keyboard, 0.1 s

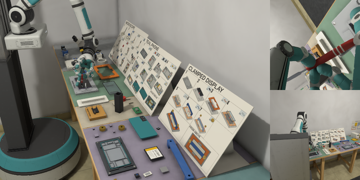R -299 648 1425, -12 51 -85, 98 22 0, 7, tips 0 -12 131, 90 -29 145, 7 8 131, -7 8 132, -90 -29 145. Base. Camera 747, 0 46 89, 100 1 0

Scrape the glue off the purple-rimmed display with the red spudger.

> a6 w11 x7
